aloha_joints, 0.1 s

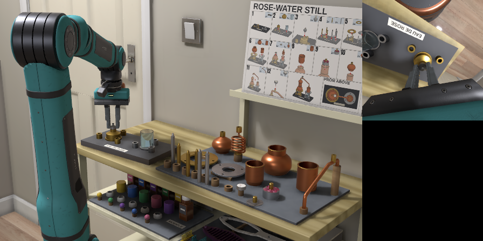R joints -45 -12 121 0 71 -7, 385 324 71, 0 1 -100, -79 62 0, 19. Camera -443 -1133 598, 58 76 -29, 80 -61 0
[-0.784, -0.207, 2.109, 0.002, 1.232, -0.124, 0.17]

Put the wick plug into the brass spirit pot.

[-0.785, -0.206, 2.112, 0.002, 1.228, -0.124, 0.09]
